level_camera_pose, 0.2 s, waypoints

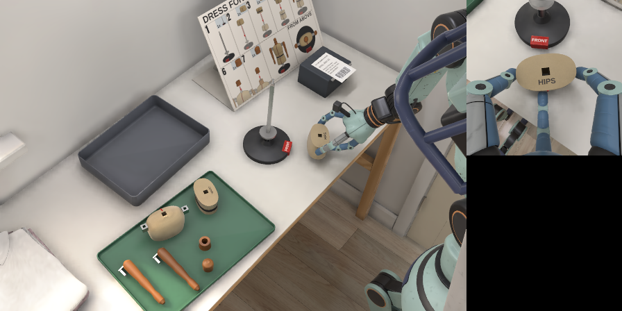R 279 1173 977, -61 79 10, 54 31 78, 69, tips 0 -54 147, 52 30 146, -12 4 146. Base. Camera 1218, 1 78 62, 100 -1 0
R570793494439579510554531578069t500500500i500500500m500500500 B500500500

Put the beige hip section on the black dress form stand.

R570784494439579510554531578055t500500497i491494500m503507501
